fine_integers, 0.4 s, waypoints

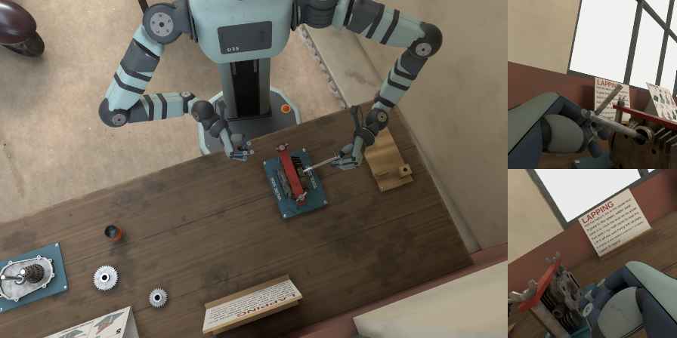R 379 -14 100, 28 94 -17, 96 -29 -1, 0, tips 17 37 67, 15 40 104, 5 37 62, -8 34 55. L 453 209 109, 19 -93 -31, -92 -6 -39, 0, tips 13 -52 97, 19 -36 103, 4 -25 95, -9 -37 46. Base. Camera 834 -45 1335, -31 2 -95, 13 99 -2
37950,-1443,10019,-15670,-11518,-13046,0,1741,3716,6730,1474,4009,10422,515,3679,6208,-814,3413,5530,45263,20876,10857,13626,-17047,14182,0,1256,-5182,9697,1863,-3635,10302,360,-2504,9514,-859,-3675,4636,0,0,0

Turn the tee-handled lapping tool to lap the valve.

37810,-1372,10059,-15662,-11526,-13058,0,1775,3698,6751,1489,3951,10402,516,3678,6199,-812,3413,5520,44715,21248,11173,15620,-13726,12406,0,1946,-7205,8174,1409,-2119,9404,335,-2339,9375,-853,-3633,4669,3,5,2
